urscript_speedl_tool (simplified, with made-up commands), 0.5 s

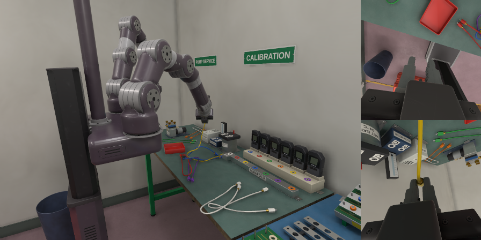R 132 322 1203, 11 60 79, -99 0 14, 12. L -167 227 1276, 1 100 0, 51 0 -86, 23. Base. Camera 533, -1 25 97, 100 5 0

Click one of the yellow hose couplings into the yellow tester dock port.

right: speedl(in_tool([-0.043, -0.012, -0.038, 0.08, 0.00, 0.06]), a=5)
right: rq_move(255)
left: speedl(in_tool([0.000, 0.000, 0.000, 0.00, 0.00, 0.00]), a=5)
left: rq_move(193)
set_base([0.000, 0.000, 0.000])
